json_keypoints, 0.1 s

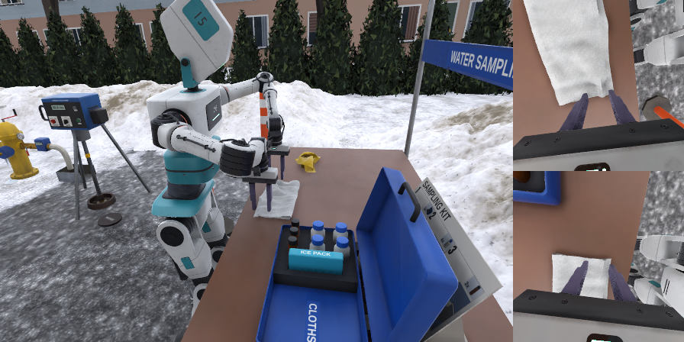R 329 -111 40, 1 0 -100, -99 12 -1, 50. L 363 174 40, 0 1 -100, -99 13 0, 50. Base. Camera 479 -1127 667, -15 90 -42, 99 14 -5
{"right": {"points": [327.9, -111.1, 160.3, 363.2, -115.3, 40.5, 293.9, -106.8, 40.1]}, "left": {"points": [362.6, 173.1, 159.9, 328.3, 178.2, 39.9, 397.5, 169.4, 40.0]}, "base": [0.0, 0.0, 0.000]}

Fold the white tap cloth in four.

{"right": {"points": [326.9, -112.2, 169.3, 362.2, -116.3, 49.5, 292.9, -107.8, 49.1]}, "left": {"points": [362.6, 174.1, 168.9, 328.2, 179.2, 48.9, 397.5, 170.4, 49.0]}}
